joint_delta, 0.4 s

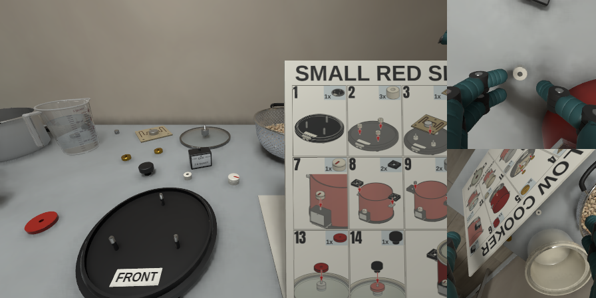R joints 102 90 -78 100 107 -94 -12, 440 -375 300, 0 0 -100, 71 71 0, 126, tips 0 -75 146, 12 74 147, -12 74 147. L joints 98 89 -121 94 -71 49 129, 416 479 58, 2 -4 -100, -43 90 -4, 30, tips 0 24 146, 12 -23 147, -12 -23 147. Torso joints 474. Base. Head 0 29. Camera 199 0 273, 88 0 -48, 0 -100 0

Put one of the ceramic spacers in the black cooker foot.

L451465501474505453496501t500500499i500500500m500500500 B500500500
